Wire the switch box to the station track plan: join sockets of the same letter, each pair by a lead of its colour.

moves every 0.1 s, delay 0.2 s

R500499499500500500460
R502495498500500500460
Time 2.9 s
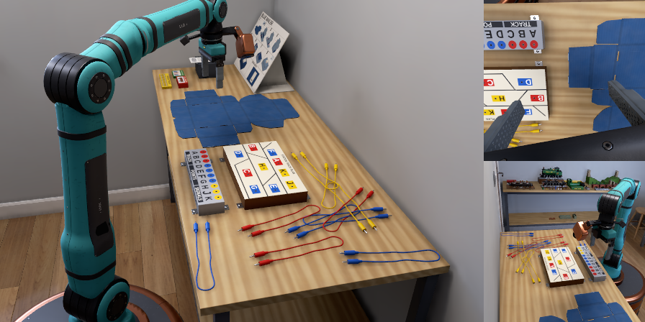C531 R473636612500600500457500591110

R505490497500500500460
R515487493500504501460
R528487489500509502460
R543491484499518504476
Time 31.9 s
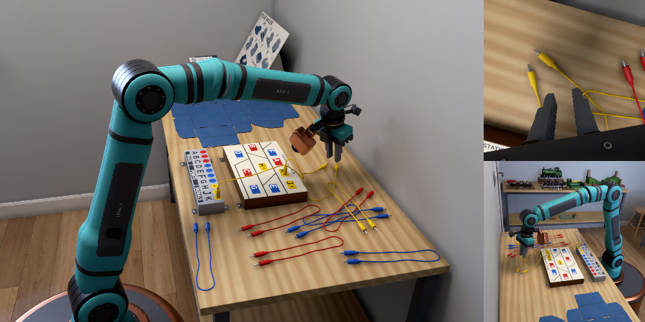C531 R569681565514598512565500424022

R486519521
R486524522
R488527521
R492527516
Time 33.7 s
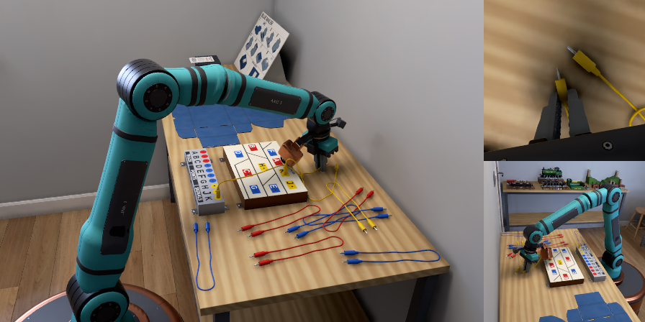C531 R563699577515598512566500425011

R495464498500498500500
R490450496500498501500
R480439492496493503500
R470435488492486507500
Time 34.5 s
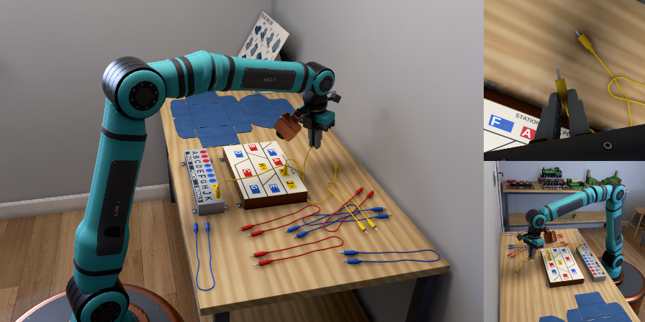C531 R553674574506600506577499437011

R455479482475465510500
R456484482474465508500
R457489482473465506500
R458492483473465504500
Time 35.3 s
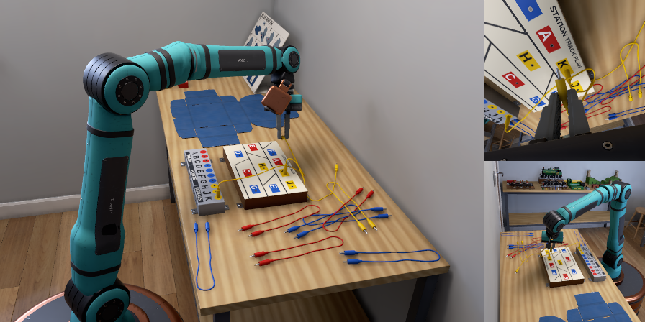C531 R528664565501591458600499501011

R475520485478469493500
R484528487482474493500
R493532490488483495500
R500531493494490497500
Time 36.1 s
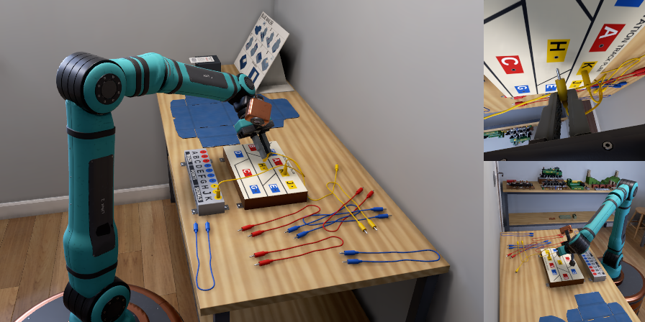C531 R517677558538568437586500552011

hold
hold
hold
hold
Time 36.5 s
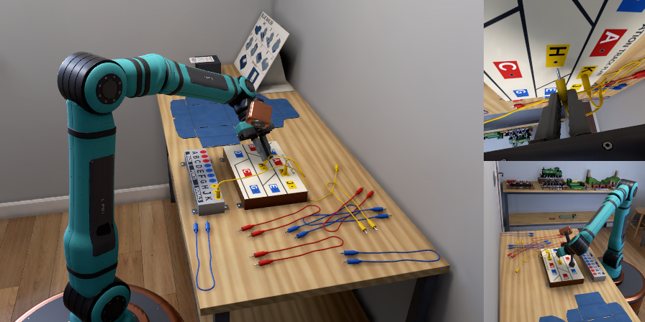C531 R517679558538568437585500552011

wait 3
R500503497
R500507496
R501509495
R502507495
R502505496
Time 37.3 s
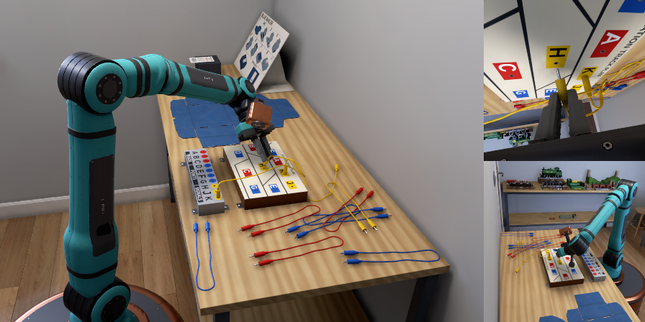C531 R517679558538568437585500552011

R501503497
R500503498
R500504499
R498502501
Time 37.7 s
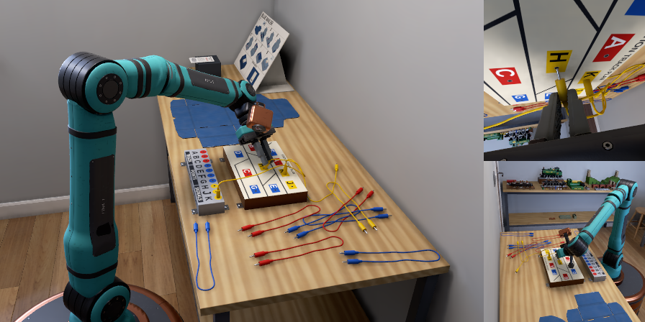C531 R518682557538568437585500552011

R497501503
R495500505
R495499506
R494499507
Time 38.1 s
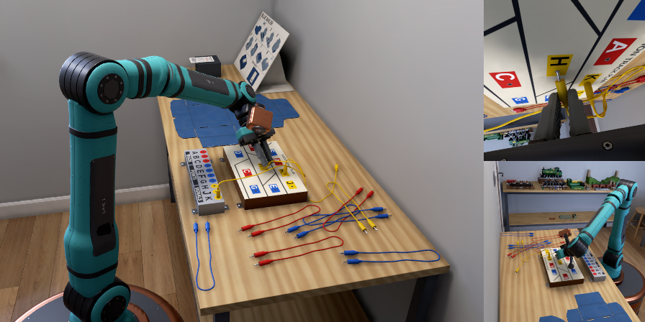C531 R518683557538568437585500552011

R494500507
R494500507
R495501506
hold
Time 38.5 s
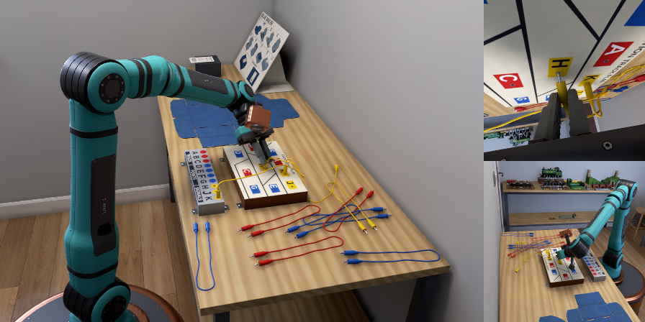C531 R517682558539567437585500552012

R497503503
R497505502
R498508502
R498512502
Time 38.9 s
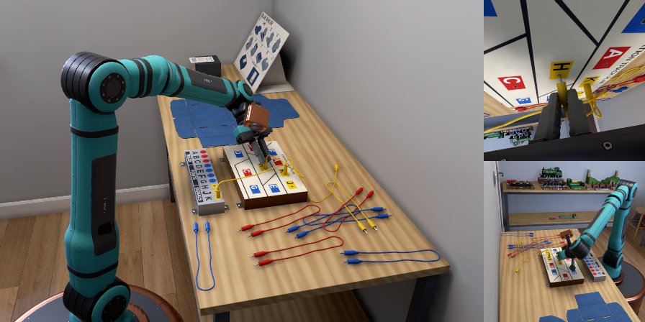C531 R516682560539567437585500552011

R498516501
R499517501
R500515499502500501500
hold
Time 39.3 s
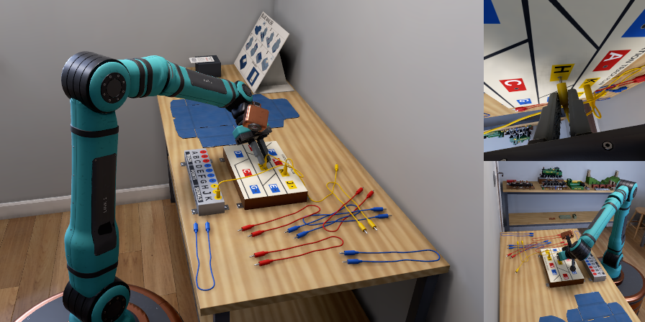C531 R516683560539566436585500552012

hold
hold
R500503498
R500500498502500501510
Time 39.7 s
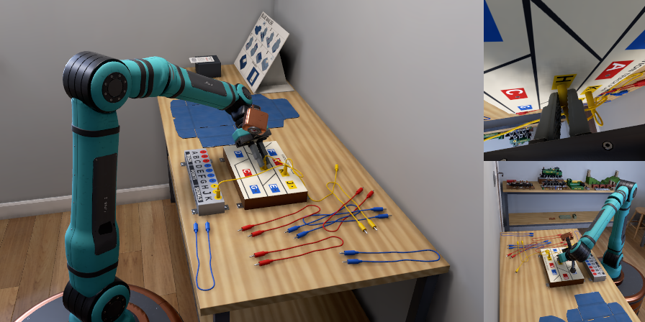C531 R515686561539567437585500552011

R500500498502500501507
R499496499
R496491503
R493486508
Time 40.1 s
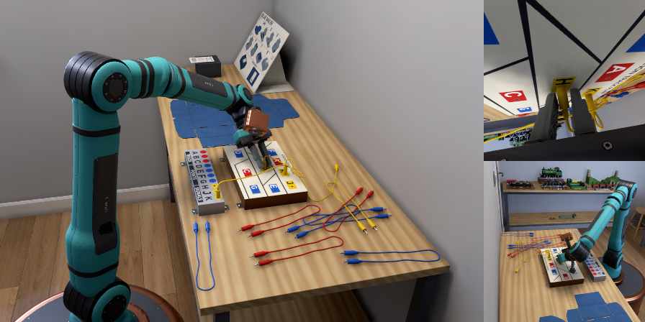C531 R516686561538568437585500552018

R490480514500500500500
R489473518
R494466518
R502462515502502501504
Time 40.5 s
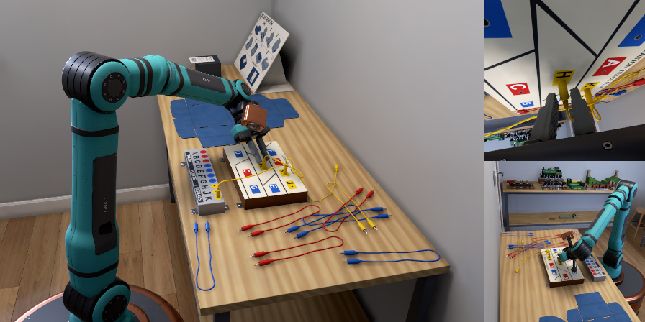C531 R514683563538568438585500552018

R519464510508506505500
R534470506516511509500
R548479502523515512500
R555487500529518513500
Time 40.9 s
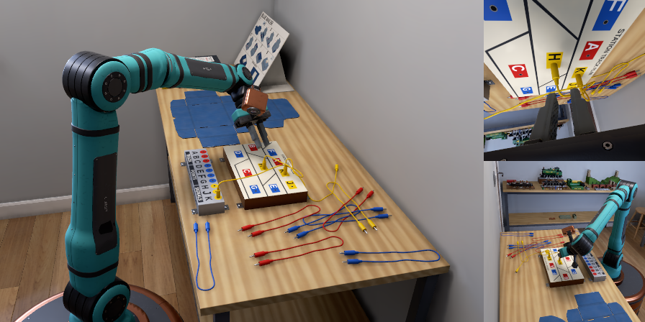C531 R514673568536570438586500550018

R558493498532520512500
R558497497534521511500
R558501496535521509500
R558504496536521507500
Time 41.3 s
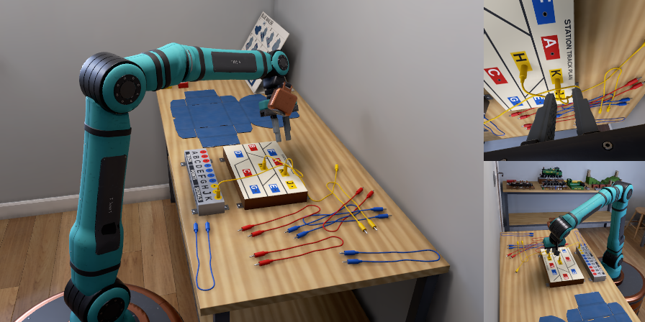C531 R532668569514590459595500532022

R557507496537522505500
R556509496537522503500
R554511497537522501500
R552514498536521499500
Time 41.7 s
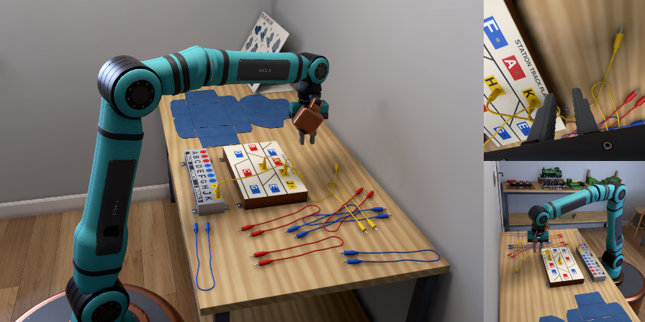C531 R550670568501600494600500509022

R547517499532519498500
R540520500528517497500
R530521502520512497500
R521521503514508497500
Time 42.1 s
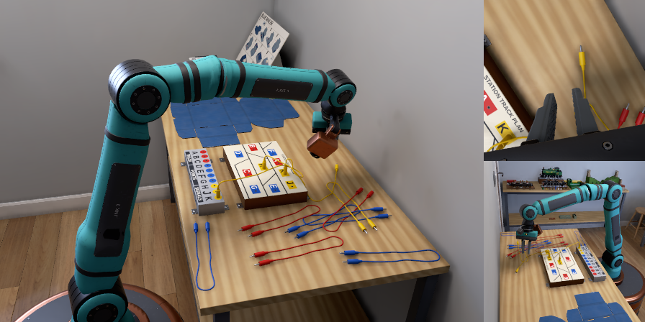C531 R565675567504595530599500487022

R512517504
R506511503
R502505502501501499500
hold
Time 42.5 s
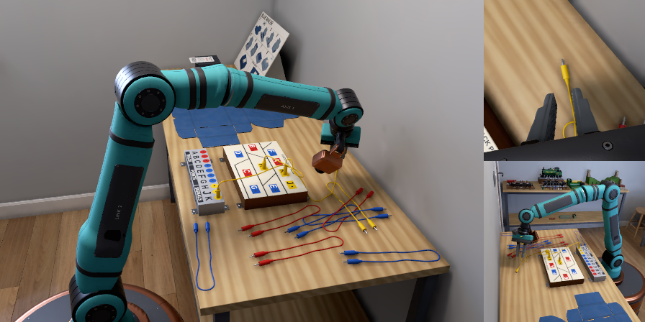C531 R573681568510589544598500478022

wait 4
R499499500
R498499501
hold
hold
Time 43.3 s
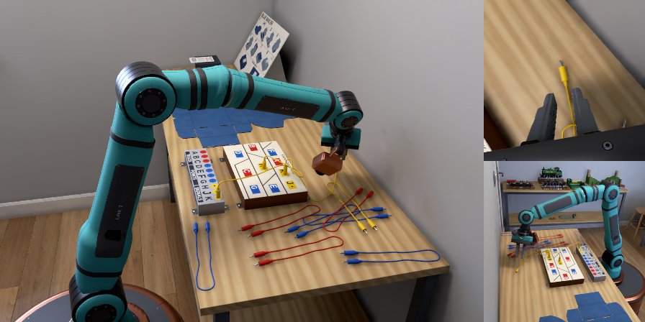C531 R573682568511589544597499477022

hold
hold
R501506504
R502514508500499500500
R504524514500498501500
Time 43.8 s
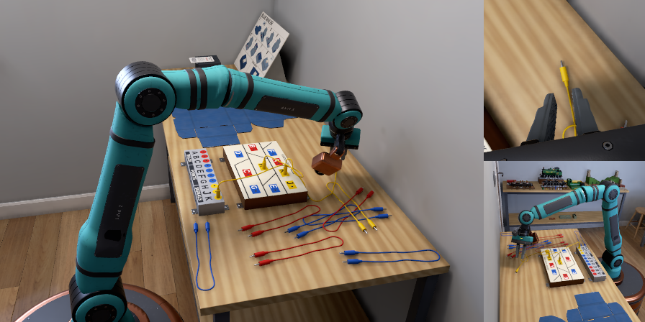C531 R573682568511589544597499477022

R504530517
R504531517
R503530515
R502523512
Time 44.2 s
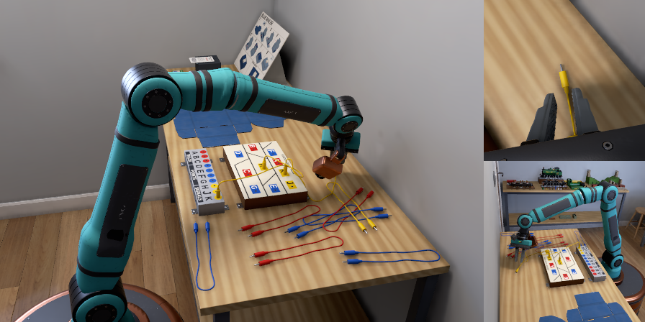C531 R574688572510589544598500479022

R501516509
R500509505
hold
hold
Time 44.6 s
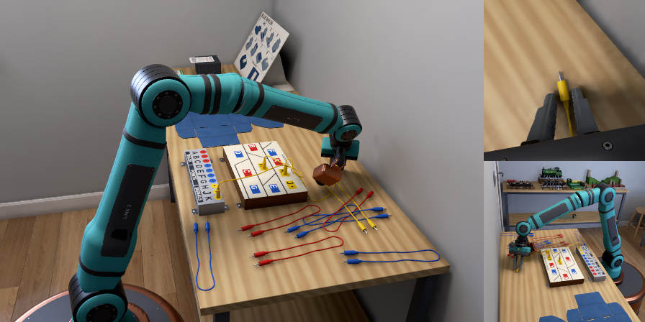C531 R575696576509589544598500479022

R499499500501500499478
hold
hold
R499499500500500500500
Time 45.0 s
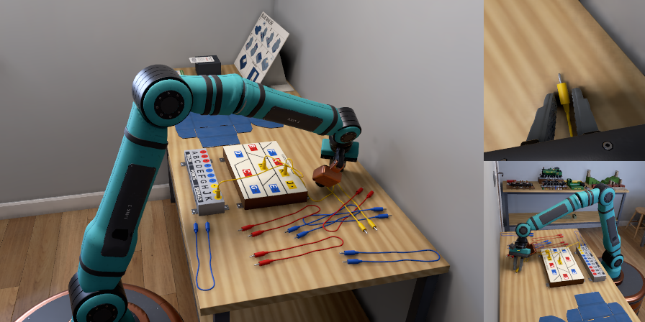C531 R575698576509589544598500479022

hold
hold
R499491499
R498481498
R492465496
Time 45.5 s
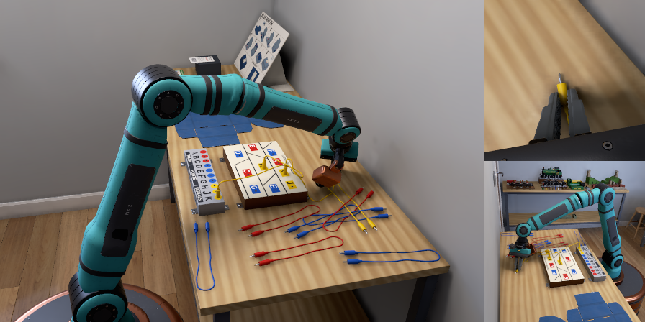C531 R575698577510589545598500479011

R484453493
R469445488496497500500
R454442482492495501500
R441448476486491502500
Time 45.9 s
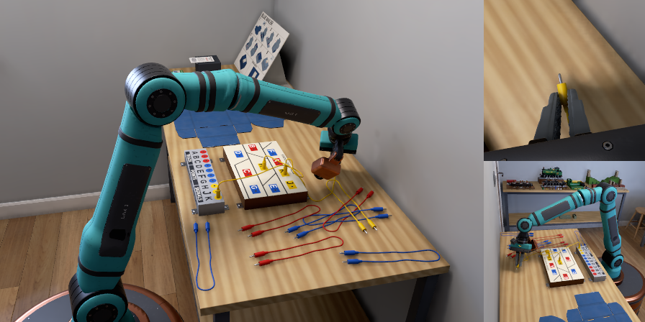C531 R573688575510589544598500479011

R432456472482488503500
R427466469478486502500
R424473468476485502500
R422479467474484501500
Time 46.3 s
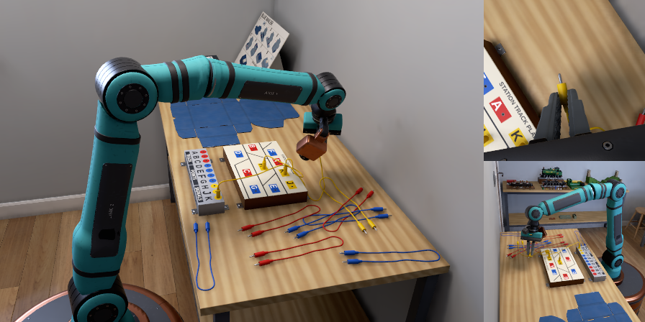C531 R555673569504594532599499488011

R422483467473483500500
R422486467472483498500
R422489467472483497500
R422492467472482496500
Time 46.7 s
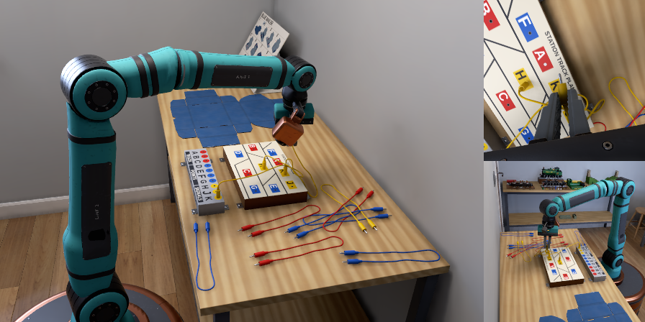C531 R534667561500599510600499503011

R423495466472482495500
R424499466472482493500
R425502466472481491500
R427507467472481490500
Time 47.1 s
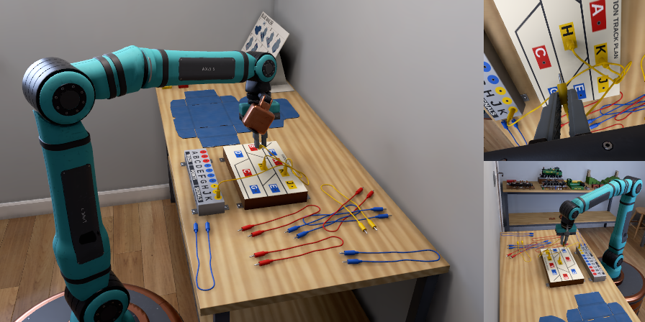C531 R511664551505598481598499522011

R432512468473482489500
R444521472477484490500
R458529476482487491500
R476533482488491494500
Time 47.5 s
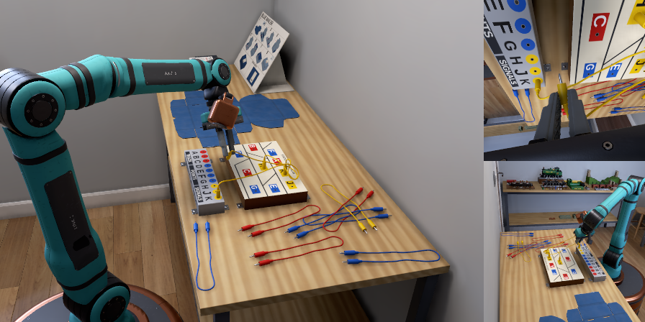C531 R485667541523585453590499543011

R490531488
R498523494
R501515497
hold
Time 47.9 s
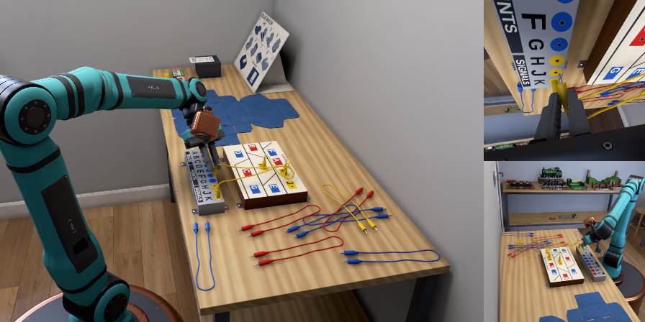C531 R478676536533577445586500551011

hold
hold
hold
R499504498
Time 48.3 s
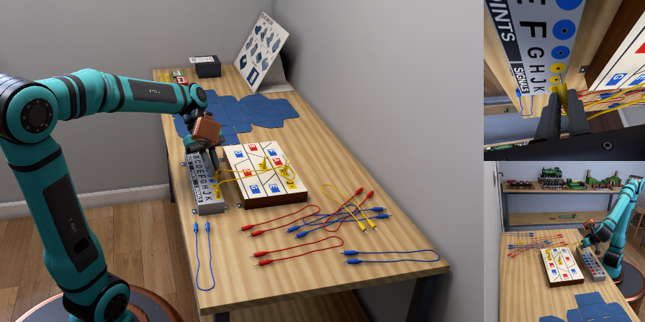C531 R478679535533577445586500552011

R499508496
R500509495
R501508494
R502506495
R501504497
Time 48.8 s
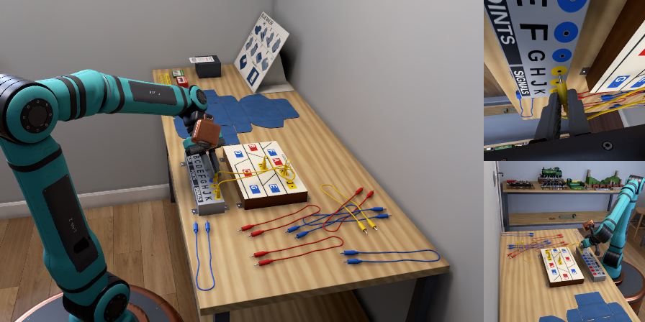C531 R478681535533577445586500552011

R500503498
R499504499
R498503501
R497503503
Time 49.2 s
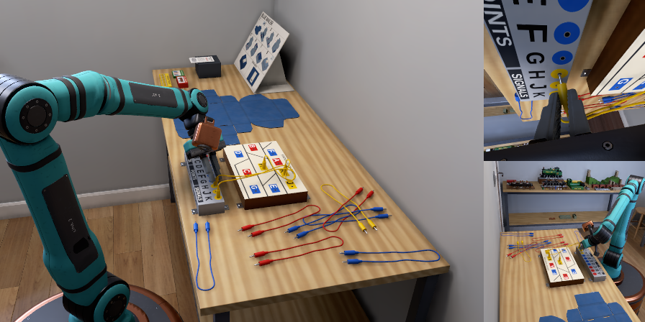C531 R479683534533577445586500552011

R496503504
R495503505
R495503506
R495503506
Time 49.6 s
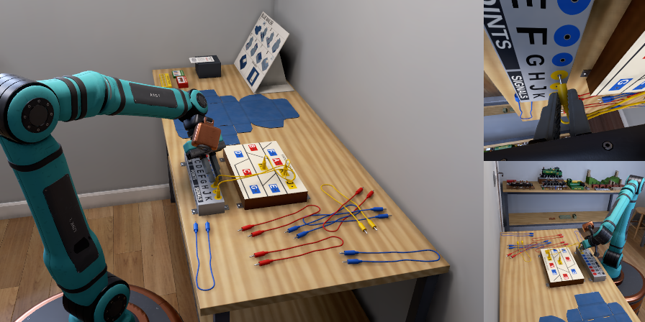C531 R479683534534576445586500552011

R495503505
R496503504
R496503503
R497504502
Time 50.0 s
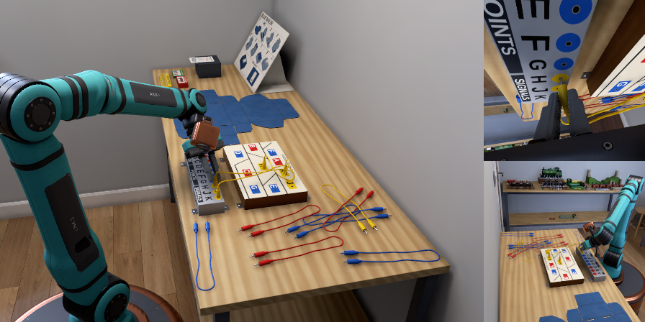C531 R478683536534576444586500552012

R498507501
R499509501
R499512500
R499515500
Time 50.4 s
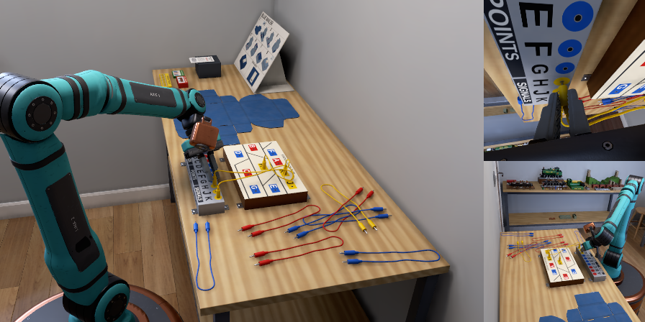C531 R477684536534576445586500552011

R500514499
R500512498
hold
R500511498
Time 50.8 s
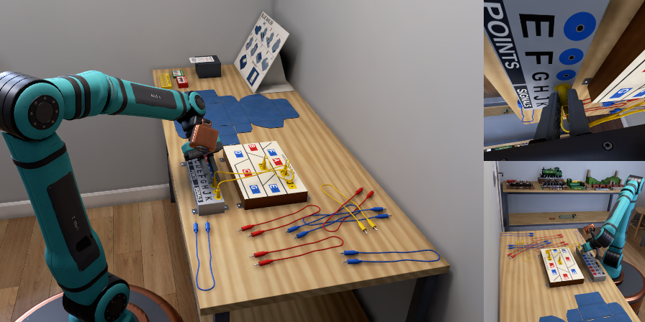C531 R477686537534576444586500552011

hold
hold
R500505498
R500501498502500501510
R500500498502500501507
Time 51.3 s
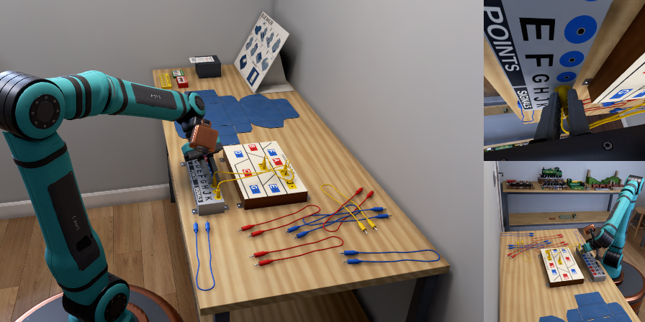C531 R477686537534575444586500552011

hold
R499496499
R498496500
R497492503
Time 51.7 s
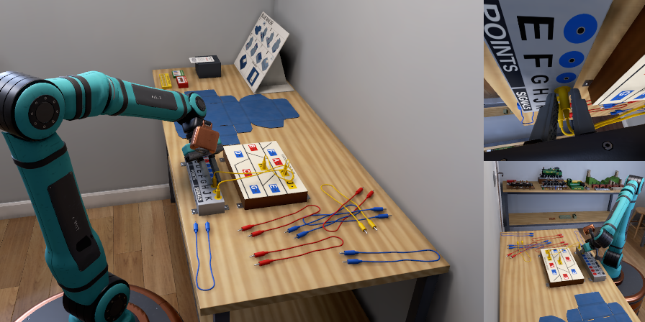C531 R477687537534576445586500552018

R494486508
R491478513
R490471515
R493464512
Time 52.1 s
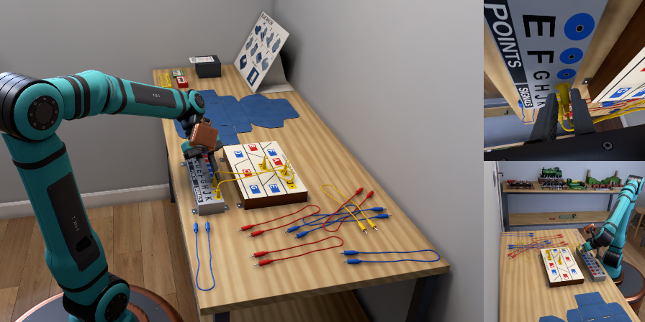C531 R476684538534577445586500552018

R499459505502497501504
R508462493505490504500
R517469482510482508500
R524479473514475512500
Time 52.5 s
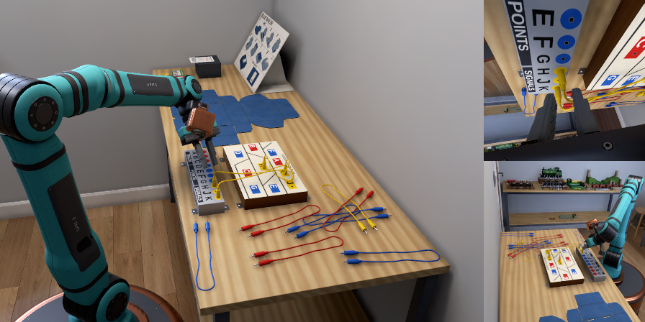C531 R475674542534577446585500553022

R528487469516470515500
R529493469515468516500
R529496469514467517500
R528499470512468517500
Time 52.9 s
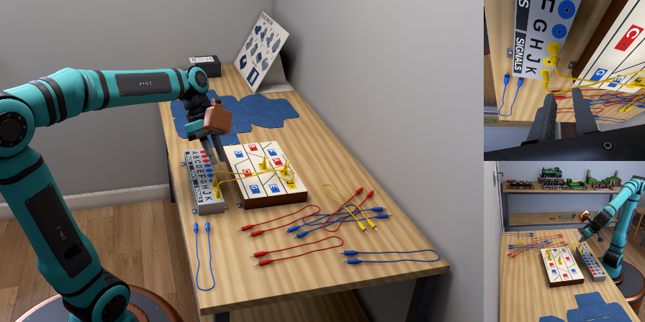C531 R480668535534586463572501570022

R528501470511468518500
R528503470509467520500
R528505469508466522500
R528507468505466523500
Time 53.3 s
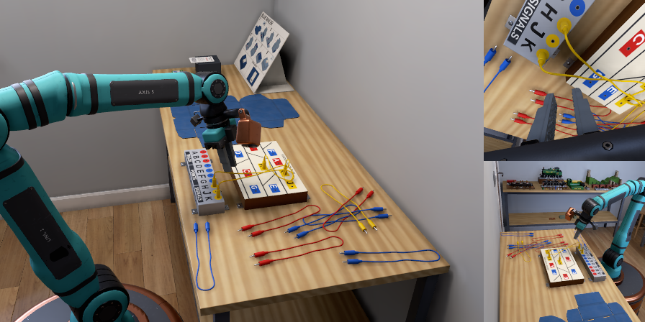C531 R489667526525596487544501590022

R528509467503465524500
R527511468501465524500
R526514469499465524500
R523516471497467522500
